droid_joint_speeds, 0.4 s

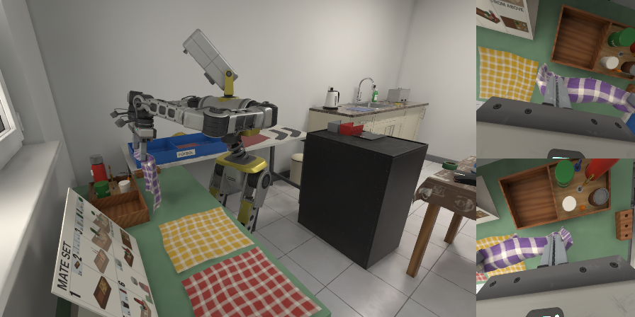R joints 83 56 -67 118 -96 105 78, 412 -240 282, 16 -6 -98, -34 -94 0, 2. L joints 92 0 -79 75 81 -96 55, 471 -78 282, 16 -6 -99, -34 -94 0, 2. Torso joints 423. Base. Camera 902 746 592, -73 -58 -35, -62 78 -1

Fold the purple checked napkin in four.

[-0.05, 0.02, -0.01, 0.04, 0.03, -0.02, 0.04, 1.00, -0.05, 0.03, -0.01, 0.08, 0.01, -0.01, 0.05, 1.00, 0.000, 0.000, 0.000, 0.000]
